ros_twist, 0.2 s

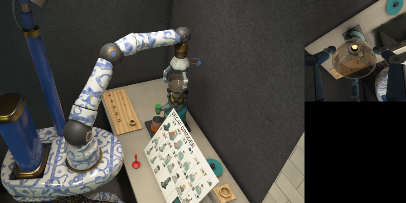R 510 323 1129, 1 -1 -100, -66 -75 0, 101, tips 0 -60 147, 49 28 147, -51 29 147. Base. Camera 294 -733 1957, 6 74 -67, 100 -6 2

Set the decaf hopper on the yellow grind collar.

twist: {linear: {x: 0.001, y: 0.000, z: 0.013}, angular: {x: 0.00, y: 0.00, z: 0.00}}
gripper: {position: 0.105}
thumb: {thumb_x: 0.000, thumb_y: -0.009, thumb_z: 0.000}
index: {index_x: 0.009, index_y: 0.007, index_z: 0.000}
middle: {middle_x: -0.009, middle_y: 0.005, middle_z: 0.000}
cmd_vel: {linear: {x: 0.000, y: 0.000}, angular: {z: 0.00}}
